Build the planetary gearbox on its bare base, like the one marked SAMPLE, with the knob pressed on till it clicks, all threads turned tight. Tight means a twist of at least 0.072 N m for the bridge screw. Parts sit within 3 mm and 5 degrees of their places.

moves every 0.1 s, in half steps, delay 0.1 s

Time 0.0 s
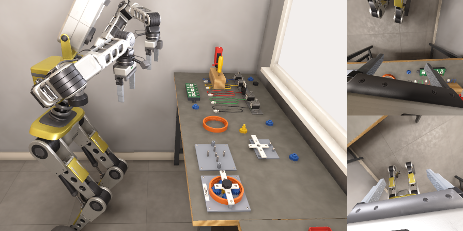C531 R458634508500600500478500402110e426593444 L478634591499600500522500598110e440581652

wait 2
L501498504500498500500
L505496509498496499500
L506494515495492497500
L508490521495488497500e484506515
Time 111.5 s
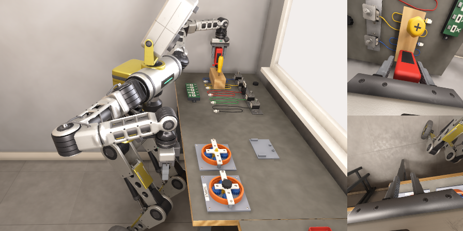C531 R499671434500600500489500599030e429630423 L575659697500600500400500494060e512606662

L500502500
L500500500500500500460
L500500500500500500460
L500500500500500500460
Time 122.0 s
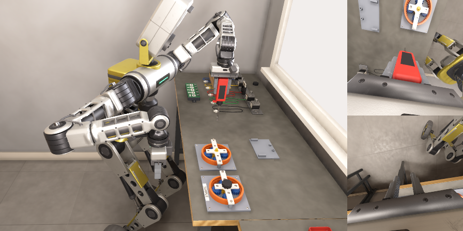C531 R490671436499600500490500600030e420630426 L554642535499600500400499500042e557581607

R498498501 B488500500
hold
L503500497
hold
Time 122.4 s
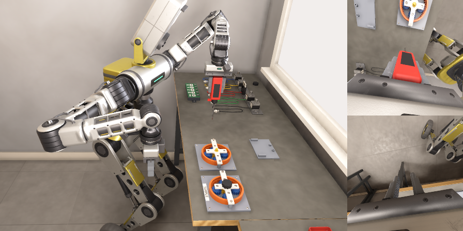C531 R487671437500600500490500600030e417630428 L551642537500600500400500500042e555581609

hold
L500498500
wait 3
B500500495
B500500484
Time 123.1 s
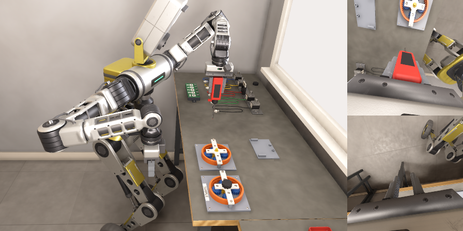C531 R487671437500600500490500600030e416630428 L551642536500600500400500500042e555581608

B500500472
R498500499 B500500461
L499498498 B500500451
B500500442
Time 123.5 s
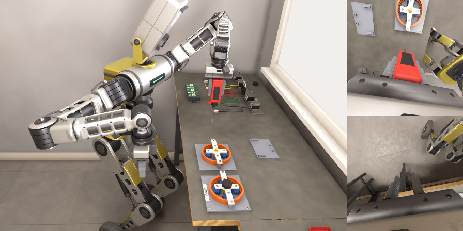C531 R476671435500600500500500600030e402630434 L550642528500600500400500509042e561581597

R498500501 B500500435
B500500429
B500500426
B500500425
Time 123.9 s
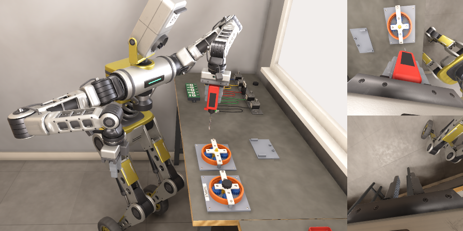C531 R451671435500600500521500598030e379630450 L543642510500600500405500530042e569581575

B500500426
B500500428
B500500433
B500500439
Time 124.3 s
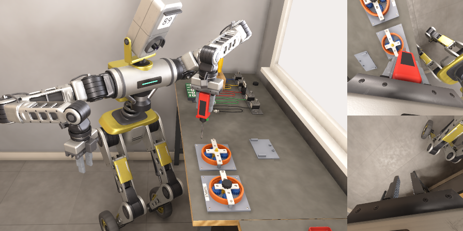C531 R426671441500600500542500591030e358630471 L532642493500600500414500551042e572581550

B500500447
B500500456
B500500467
R502500499 B500500479
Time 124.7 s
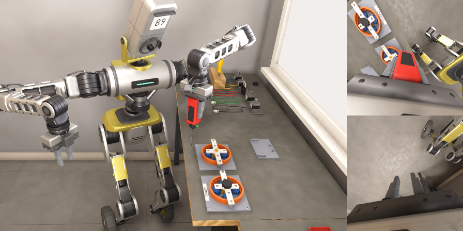C531 R409671448500600500556500583030e348630487 L522642483500600500423500563042e571581535

B500500491
R502500499 L502498501
hold
hold
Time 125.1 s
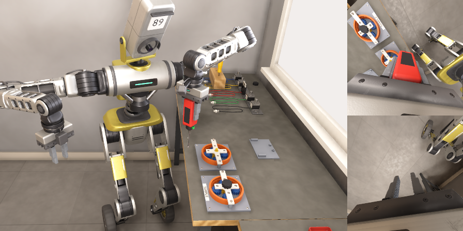C531 R407671449500600500558500581030e348630488 L521642482500600500424500565042e571581534

hold
L515498516
L535498534
L554496551500498500500
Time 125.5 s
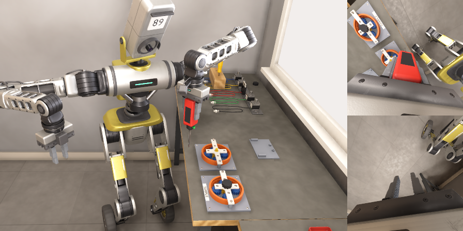C531 R407671449500600500558500581030e348630488 L523642484500600500424500565042e574583538

L568498564
L575500572499498498500e553550589
L575504574
L572512569502498499500
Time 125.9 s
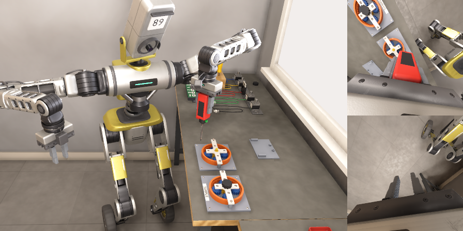C531 R407671449500600500558500581030e348630488 L538642499500600499423500564042e585593558

L563518561502498499500
L541524540
L520528519
L506518507
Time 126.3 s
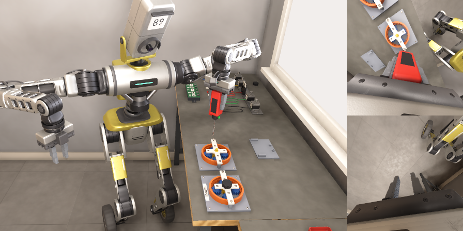C531 R407671449500600500558500581030e348630488 L549647510500600500423500564042e589605569

L501504502
hold
hold
L500500500
L500502500
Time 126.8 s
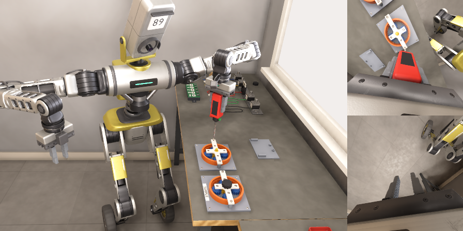C531 R407671449500600500558500581030e348630488 L550649510500600500423500564042e589605570

L500504500
L500506500
L500506500
L500504500
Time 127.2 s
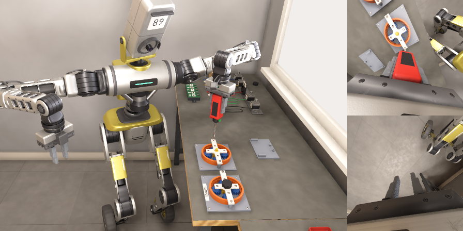C531 R407671449500600500558500581030e348630488 L550650510500600500423500564042e589606570

L500504500
hold
L500504500
hold
L500506500
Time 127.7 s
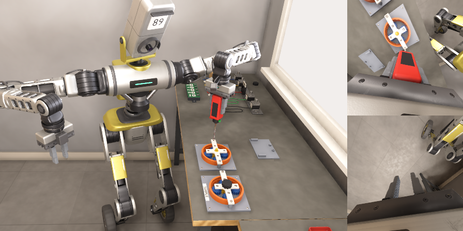C531 R407671449500600500558500581030e348630488 L550651510500600500423500564042e589606570

hold
hold
hold
hold
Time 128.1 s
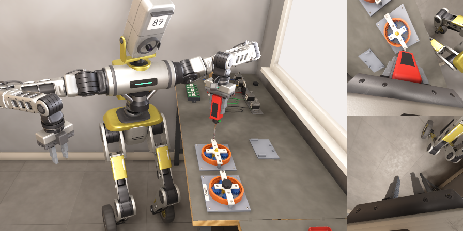C531 R407671449500600500558500581030e348630488 L550651510500600500423500564042e589606570

hold
hold
hold
hold
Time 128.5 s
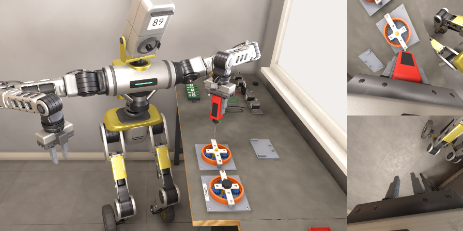C531 R407671449500600500558500581030e348630488 L550651510500600500423500564042e589606570

hold
hold
hold
L500506500
